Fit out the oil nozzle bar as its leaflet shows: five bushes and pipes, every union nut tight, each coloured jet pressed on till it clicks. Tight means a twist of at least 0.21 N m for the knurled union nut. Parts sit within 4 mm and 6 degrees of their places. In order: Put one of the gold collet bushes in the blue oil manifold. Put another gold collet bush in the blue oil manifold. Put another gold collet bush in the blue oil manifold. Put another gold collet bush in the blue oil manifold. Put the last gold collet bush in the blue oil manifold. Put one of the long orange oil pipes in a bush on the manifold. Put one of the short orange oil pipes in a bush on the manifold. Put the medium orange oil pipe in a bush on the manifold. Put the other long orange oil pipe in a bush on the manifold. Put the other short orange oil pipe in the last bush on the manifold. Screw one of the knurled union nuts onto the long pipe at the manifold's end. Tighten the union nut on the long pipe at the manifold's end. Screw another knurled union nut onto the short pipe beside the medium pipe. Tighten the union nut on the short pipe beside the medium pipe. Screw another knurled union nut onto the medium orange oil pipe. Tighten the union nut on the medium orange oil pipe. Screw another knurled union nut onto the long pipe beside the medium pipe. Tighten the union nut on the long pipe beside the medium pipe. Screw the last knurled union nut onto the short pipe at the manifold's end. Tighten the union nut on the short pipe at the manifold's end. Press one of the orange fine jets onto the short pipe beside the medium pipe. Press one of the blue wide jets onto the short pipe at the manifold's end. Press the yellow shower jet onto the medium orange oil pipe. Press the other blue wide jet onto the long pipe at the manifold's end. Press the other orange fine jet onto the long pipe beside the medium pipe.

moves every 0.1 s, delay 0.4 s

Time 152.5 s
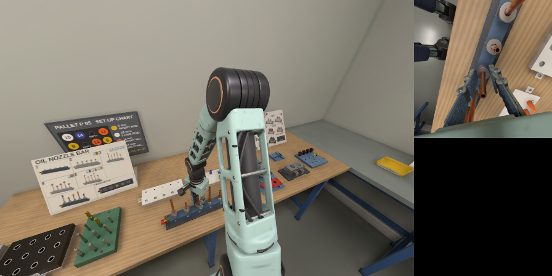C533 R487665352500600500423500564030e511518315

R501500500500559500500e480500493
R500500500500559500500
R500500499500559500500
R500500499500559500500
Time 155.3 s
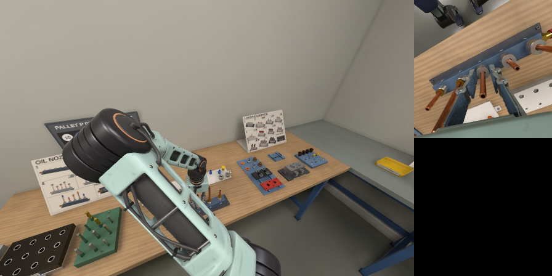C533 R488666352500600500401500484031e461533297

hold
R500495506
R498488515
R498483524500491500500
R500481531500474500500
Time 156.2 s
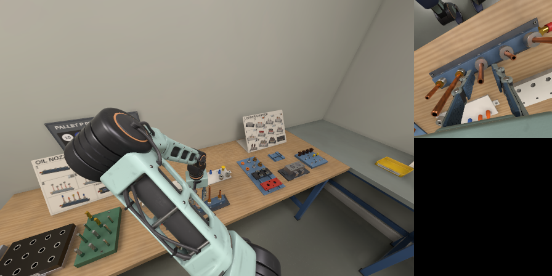C533 R487662357500600500402500479044e461532298

R529502535501444500500
R530505534501445500500
R531506533501445500500
R532508532501445500500
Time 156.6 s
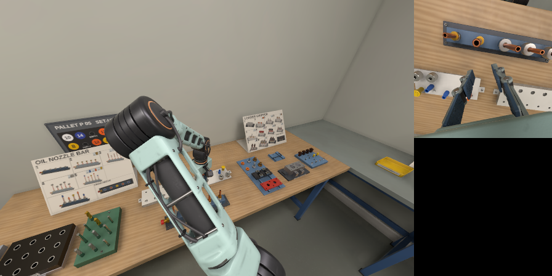C533 R493656373500600499439499421044e471531309

R531510531501445500500
R531513530500445500500
R527514527500449500500
R521514523501457501500
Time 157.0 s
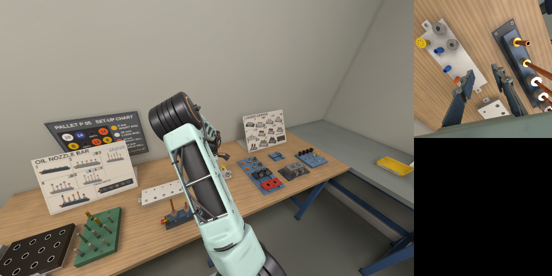C533 R506658388500600500517500401044e484533323

R512511516501470501500
R505506507501486500500
hold
hold
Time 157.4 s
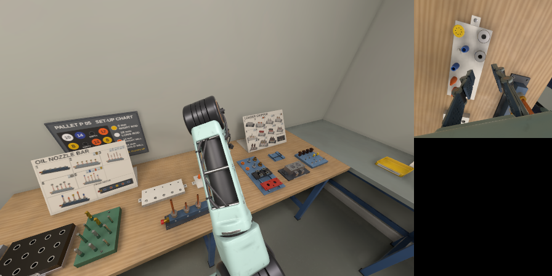C533 R519663401500600499583499444044e499539335

hold
R500507500
R499515500
R500518499e496510506
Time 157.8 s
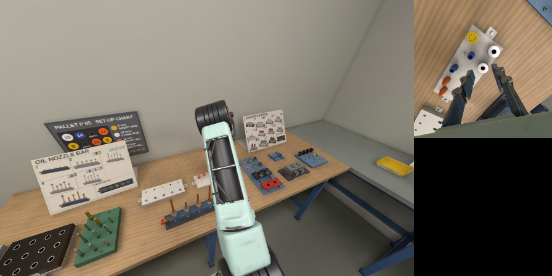C533 R522666405499600500595500469044e504542339

R500514500
R500511500
R500508500
R500505500
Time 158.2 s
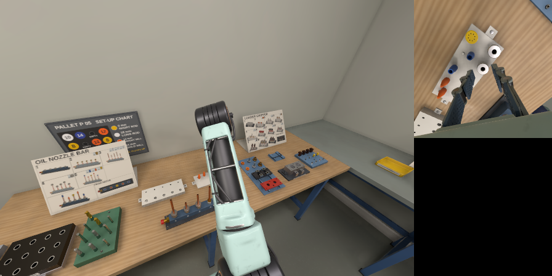C533 R522669405499600500595501469044e504543340

hold
hold
hold
R500500500500500500460
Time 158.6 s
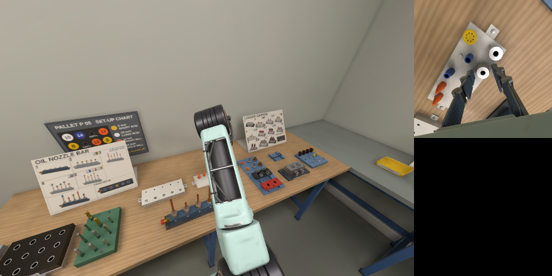C533 R522674405499600500595501469044e503546342

R500500500500500500460
R500500500500500500460
R500500500500500500467
hold
hold
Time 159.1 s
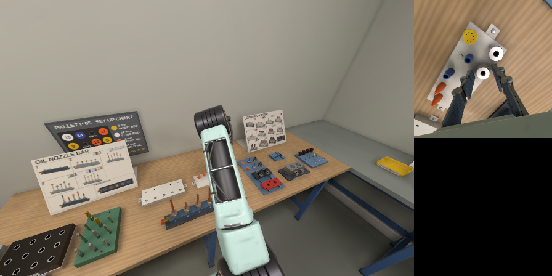C533 R522675405499600500595501469043e503547342

R500494500
R500484500
R499475497500491500500
R496469493500474500500
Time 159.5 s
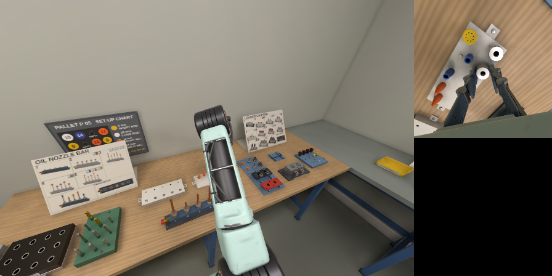C533 R522675405499600500595501469031e503547342

R493467486500459500500
R490466480500449500500
R488468476499445500500
R486470473499443499500
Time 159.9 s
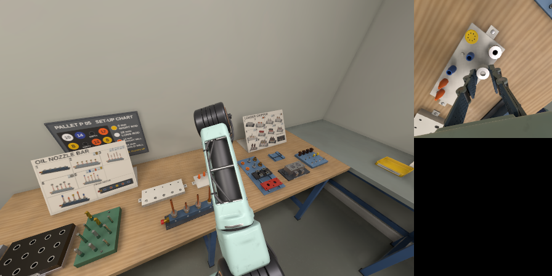C533 R522669405499600500597501474030e504543339

R485472471499443500500
R485473471499444500500
R486474471499444500500
R485475469500443500500
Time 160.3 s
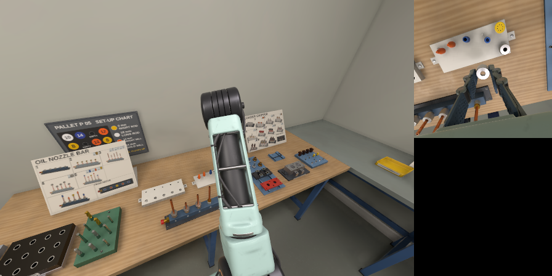C533 R518655397499600501590500543030e509529329

R485476467500443500500
R485477466499443500500
R485480465499443500500
R486483464499442500500
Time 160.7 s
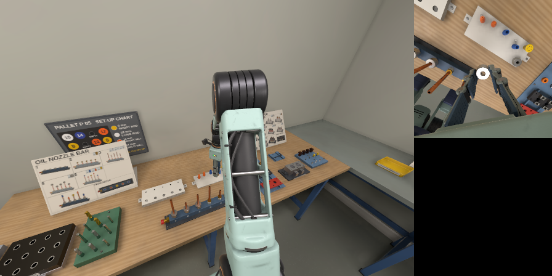C533 R511643384500600501527499596030e514518315

R489491467499448500500
R494501472499457500500
R498506482499472500500
R499504492499486500500
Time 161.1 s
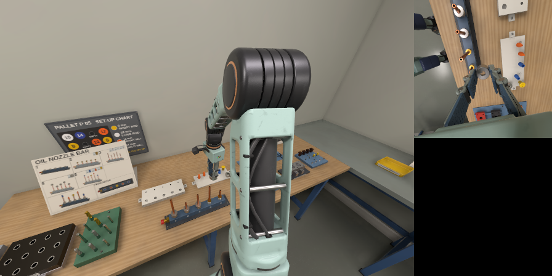C533 R505633370500600501444499583030e518510300

hold
hold
hold
R500506500
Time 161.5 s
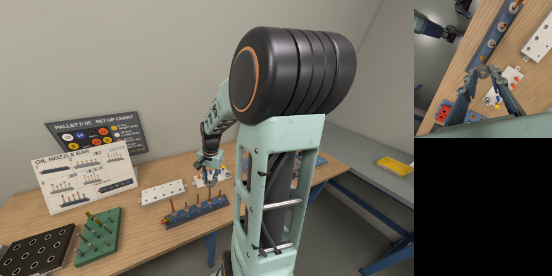C533 R502632358500600501406499534030e518507291

R499512500
R499513500
R500511500
R500508500
